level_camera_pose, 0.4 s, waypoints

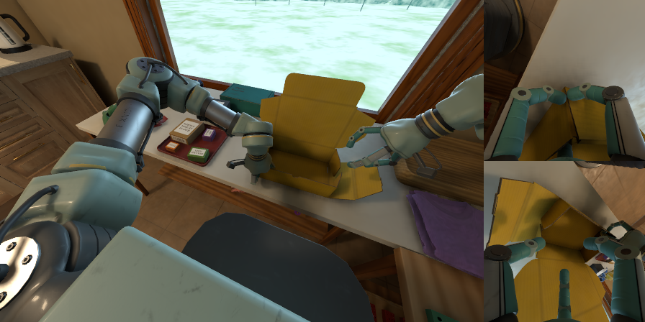R 336 348 318, -37 90 25, -87 -42 24, 67, tips 0 -41 143, 36 21 143, -36 21 144. L 61 503 371, 9 98 19, -65 -9 76, 7, tips 0 13 132, 5 -3 128, -14 -5 132. Base. Head 23 49. Camera 521, 0 75 66, 100 0 0
R584587330463590525413458524067t500500500i500500500m500500500 L515626343509598519435491576007t500500500i500500500m500500500 B500500500 E500500

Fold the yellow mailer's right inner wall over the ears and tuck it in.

R610593314465590526411459519067m500501500 L516627343509598519436491576000t500492495i496503497m513505493
